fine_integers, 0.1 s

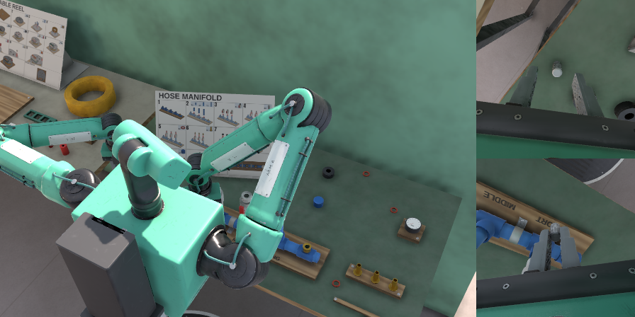R 278 11 135, 0 0 -100, -62 79 0, 13. L 365 409 61, -1 0 -100, 49 -87 -1, 46. Base. Camera -547 -645 1443, 59 37 -71, 49 -87 -5
27827,1142,13481,10240,-29693,-65,1264,36480,40877,6103,-30324,-8023,115,4602,0,0,0

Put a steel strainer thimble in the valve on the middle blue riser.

29254,-1436,17322,10295,-29685,13,0,36486,40893,6096,-30314,-8019,98,4602,2,5,-1
